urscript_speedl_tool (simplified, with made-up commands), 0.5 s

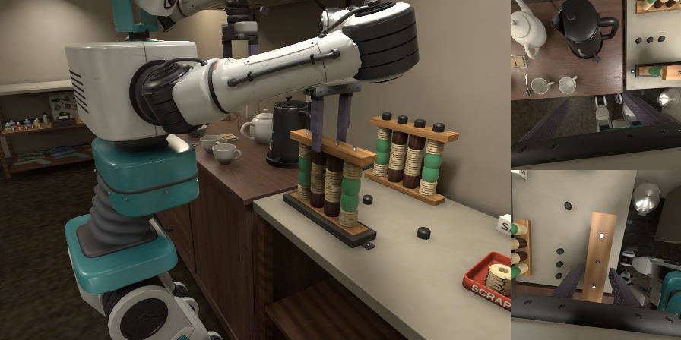R 169 240 766, 0 100 0, -87 0 -49, 63. L -48 129 1065, 0 100 0, 56 0 -83, 128. Base. Camera 443, -1 37 93, 100 2 0

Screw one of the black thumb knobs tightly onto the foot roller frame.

right: speedl(in_tool([0.002, -0.001, -0.046, 0.00, 0.00, 0.00]), a=5)
right: rq_move(129)
left: speedl(in_tool([0.000, 0.000, 0.000, 0.00, 0.00, 0.00]), a=5)
left: rq_move(0)
set_base([0.000, 0.000, 0.000])
